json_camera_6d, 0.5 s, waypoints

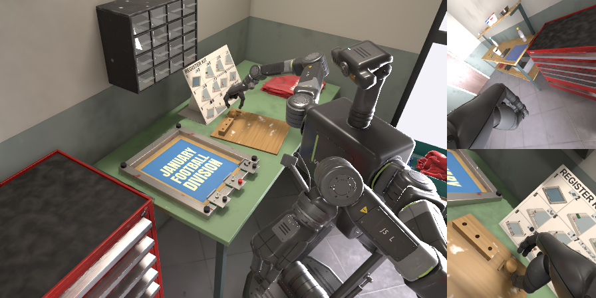R 56 -223 1748, -5 79 61, -98 -17 14, 44, tips 15 17 124, 24 76 125, 7 76 125, -10 41 66, -21 39 60. L 82 225 650, -5 79 61, 87 -27 41, 0, tips 13 -49 121, 21 -45 123, 5 -50 125, -12 -51 122, -28 -88 110. Base. Camera 975, 5 -79 -61
{"right": {"position": [0.056, -0.223, 1.748], "rotation": [-0.209, 0.591, -0.779, -0.977, -0.166, 0.136], "gripper": 0.044, "thumb": [0.015, 0.017, 0.124], "index": [0.024, 0.076, 0.125], "middle": [0.007, 0.076, 0.125], "ring": [-0.010, 0.041, 0.066], "little": [-0.021, 0.039, 0.060]}, "left": {"position": [0.082, 0.225, 0.650], "rotation": [-0.485, -0.556, 0.675, 0.873, -0.265, 0.409], "gripper": 0.000, "thumb": [0.013, -0.049, 0.121], "index": [0.021, -0.045, 0.123], "middle": [0.005, -0.050, 0.125], "ring": [-0.012, -0.051, 0.122], "little": [-0.028, -0.088, 0.110]}, "base": [0.000, 0.000, 0.000]}

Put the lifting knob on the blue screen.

{"right": {"position": [0.050, -0.190, 1.776], "rotation": [-0.218, 0.594, -0.774, -0.975, -0.174, 0.141], "gripper": 0.043, "thumb": [0.015, 0.017, 0.124], "index": [0.024, 0.076, 0.125], "middle": [0.007, 0.076, 0.125], "ring": [-0.010, 0.041, 0.066], "little": [-0.021, 0.039, 0.059]}, "left": {"position": [0.082, 0.225, 0.650], "rotation": [-0.485, -0.555, 0.675, 0.873, -0.265, 0.409], "gripper": 0.001, "thumb": [0.021, -0.082, 0.098], "index": [0.019, -0.027, 0.113], "middle": [0.005, -0.038, 0.118], "ring": [-0.012, -0.051, 0.122], "little": [-0.027, -0.087, 0.110]}, "base": [0.000, 0.000, 0.000]}
